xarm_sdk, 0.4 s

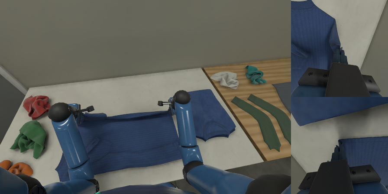R 540 -162 887, 28 5 -96, -95 -16 -28, 5. L 461 356 968, 45 15 -88, 88 8 46, 4. Base. Head 0 52. Camera 105 0 1585, 62 0 -79, 0 -100 0
right.set_servo_cartesian([540.0, -162.0, 886.6, -163.5, 0.2, -80.6])
right.set_gripper_position(42)
left.set_servo_cartesian([460.7, 356.3, 968.2, 152.3, -5.7, 98.4])
left.set_gripper_position(39)
base.move(0.0, 0.0, 0.0)
head.move(-0.1, 52.0)

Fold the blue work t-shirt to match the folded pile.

right.set_servo_cartesian([523.7, -164.7, 883.4, -157.5, 0.1, -80.6])
right.set_gripper_position(0)
left.set_servo_cartesian([415.9, 348.0, 956.0, 150.8, -5.7, 107.5])
left.set_gripper_position(0)
base.move(0.1, 0.0, 0.0)
